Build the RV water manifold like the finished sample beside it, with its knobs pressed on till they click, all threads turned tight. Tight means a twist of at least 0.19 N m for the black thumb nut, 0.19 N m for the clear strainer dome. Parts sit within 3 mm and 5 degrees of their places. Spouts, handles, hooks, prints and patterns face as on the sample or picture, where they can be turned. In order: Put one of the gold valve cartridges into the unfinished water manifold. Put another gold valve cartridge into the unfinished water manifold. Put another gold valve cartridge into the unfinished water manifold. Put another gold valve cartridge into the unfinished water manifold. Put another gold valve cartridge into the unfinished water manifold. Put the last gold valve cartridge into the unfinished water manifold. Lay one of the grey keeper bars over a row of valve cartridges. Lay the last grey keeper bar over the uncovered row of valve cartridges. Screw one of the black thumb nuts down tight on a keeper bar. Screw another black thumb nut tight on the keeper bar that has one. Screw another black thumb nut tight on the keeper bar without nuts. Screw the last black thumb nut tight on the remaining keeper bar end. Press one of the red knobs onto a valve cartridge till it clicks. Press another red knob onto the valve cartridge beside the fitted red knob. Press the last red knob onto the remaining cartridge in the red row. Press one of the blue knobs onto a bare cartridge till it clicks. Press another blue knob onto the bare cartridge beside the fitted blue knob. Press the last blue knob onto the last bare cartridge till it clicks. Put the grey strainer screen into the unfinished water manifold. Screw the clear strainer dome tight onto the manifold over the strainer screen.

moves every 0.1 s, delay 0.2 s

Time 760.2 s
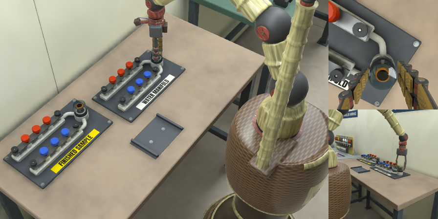C550 R488841615500600501496499600058e547706555

R501498500500445500500
R501498500500444500500
R501499500500444500500
R501498500500444500500
R502498500500444500500
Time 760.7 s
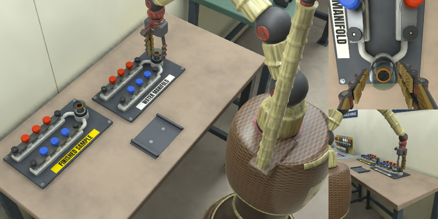C550 R488841614500600501413499549058e547706555

R502498500500445500500
R501499500500445500500
R501499500500444500500
R501498500500444500500
R501498499500445500500
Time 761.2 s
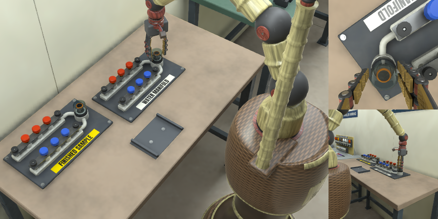C550 R488841615500600501412500452058e547706555

R501498499500445500500
R502499500500444500500
R502499500500444500500
R501498500500444500500
R501498500500444500500
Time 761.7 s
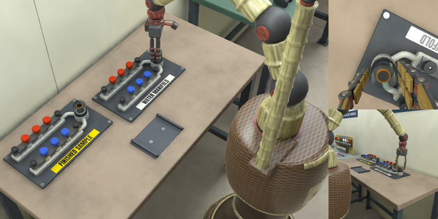C550 R488841615500600500495500400058e547706555

R501498500500445500500
R501499499500445500500
R501498499500444501500
R501498499500444501500
R502498500500445500500
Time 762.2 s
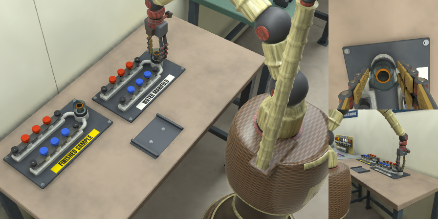C550 R488841615500600500582500443058e546706555

R501499500500445500500
R501499500500447500486
R501498500500459500500
R502498499500474501500
R502498499500487501500
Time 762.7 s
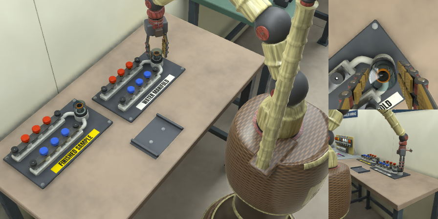C550 R488841615500600500593500537058e546706555

hold
hold
hold
hold
R501498501500500500494
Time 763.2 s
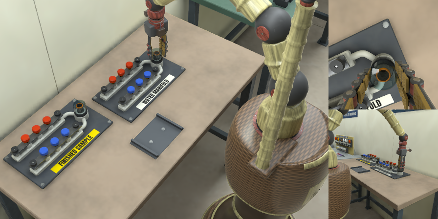C550 R488841614499600500585500552048e547706555

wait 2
R502498501500523500500
R502498501500546500500
R502498501500556500500
R502498501500557500500
R502498501500557500500
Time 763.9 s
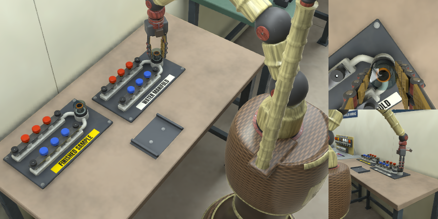C550 R488841614499600500597501523048e547706555

R502498501500557500500
R502498501500557500500
R502498501500557500500
R502498501500557500500
R502498501500557500500
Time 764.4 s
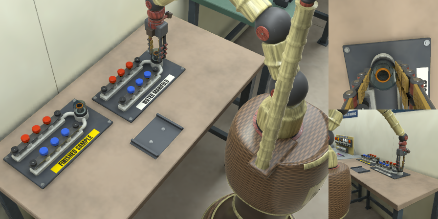C550 R488842614499600500571501429048e547706555

R502498501499557500500
R502498501499557500500
R502498501500557500500
R502498500499557500500
R502498500499557500500
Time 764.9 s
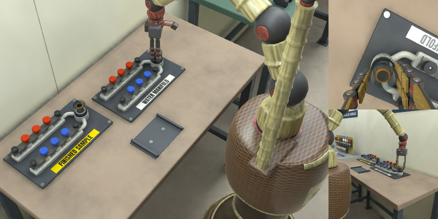C550 R488842614500600501476500403048e547706555

R502498500499556500500
R502498500500556500500
R502498500500556500500
R502498500500556500500
R502498500500556500500
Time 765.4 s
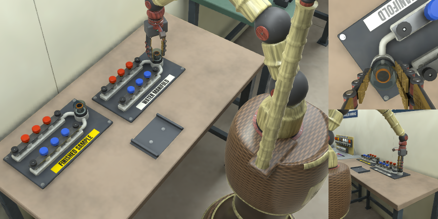C550 R488842614500600500405500470048e546706555

R502498500500556500500
R502498500500556500500
R502498500500556500500
R502498500500555500500
R502498500500551500500
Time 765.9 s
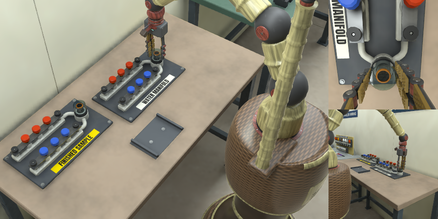C550 R488842614500600500425500566048e546706555

R501498500500546500500
R501498500500541500500
R501498500500536500500
R501498501501532500500
R502499501501526500500
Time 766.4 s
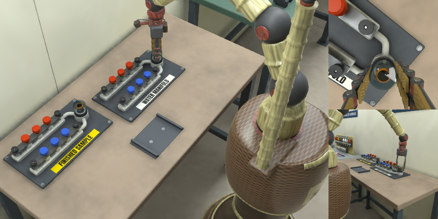C550 R488842614500600500501500600049e546706555

R503499500500516500506
R502499500500507500504
hold
hold
R501499501500501500504
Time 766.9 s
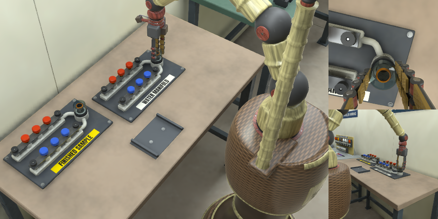C550 R488842614500600500536500593048e546706555

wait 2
R501499501500501501516
R501500501
hold
R501500501500501500500
hold
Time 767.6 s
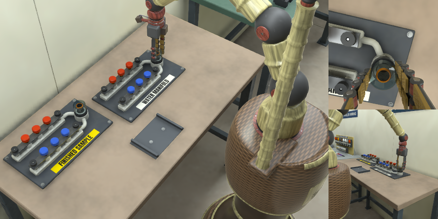C550 R488842614500600500537500593048e546706555

hold
hold
hold
hold
hold
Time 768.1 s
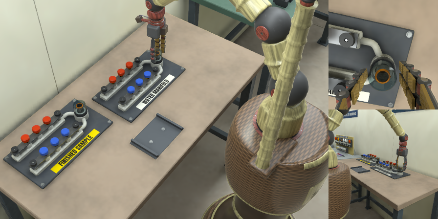C550 R488842615500600500538500593064e546706555

hold
R501490500
R501481500
R501471500
R503468498500499500516
R507465494500497500500
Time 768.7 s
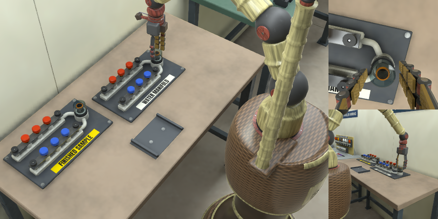C550 R488838615500600500537500593064e547704554

R513466488500493500500
R520463481500488500500
R526461475500484500500
R528465473500484499500
R526472475499485499500
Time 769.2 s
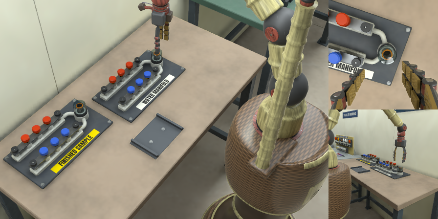C550 R494820609499600501525500597078e555693546

R519483482499488499500
R513493489499492500500
R507499494499496499500
hold
hold
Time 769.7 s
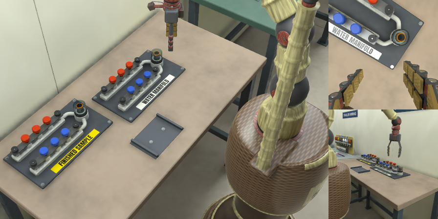C550 R504810599499600501504499600080e566683535

hold
hold
hold
hold
hold
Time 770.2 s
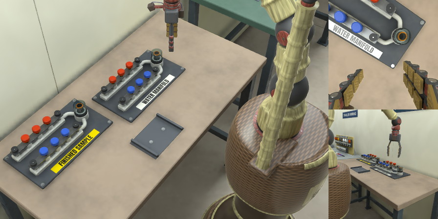C550 R504810598500600500504500600080e566683535

hold
hold
hold
hold
hold
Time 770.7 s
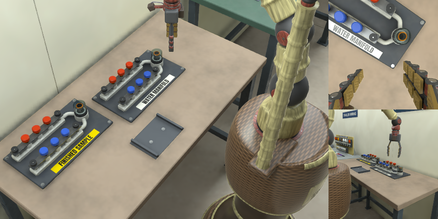C550 R504810599500600500504500600080e566683535

hold
hold
hold
hold
hold
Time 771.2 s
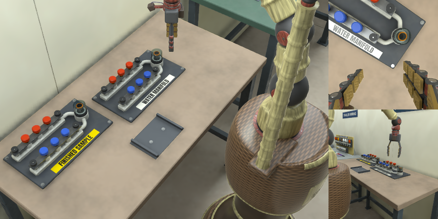C550 R504810598500600500504500600080e566683535

done
